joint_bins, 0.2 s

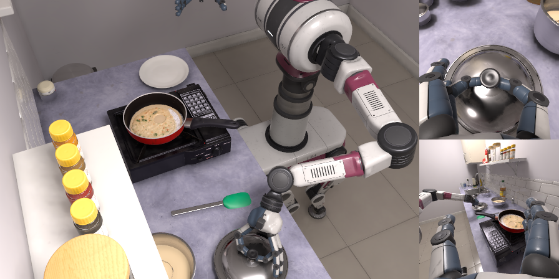R joints 169 71 35 142 17 -7 8, 407 -88 378, 40 91 -7, 92 -40 0, 126, tips 0 -75 145, 23 74 147, 0 74 147, -23 74 147. L joints 101 86 69 105 35 59 -13, 558 624 47, 57 50 -65, 61 -79 -7, 19, tips 0 21 129, 23 -78 145, 0 -15 131, -23 -79 145. Torso joints 211. Camera 867 1054 1176, -25 -59 -77, -92 40 0

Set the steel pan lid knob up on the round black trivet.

130 129 126 129 128 128 129 255 128 128 128 128 128 128 128 128 128 128 128 128 131 129 130 130 130 131 125 7 128 128 128 128 128 128 128 128 128 128 128 128 128
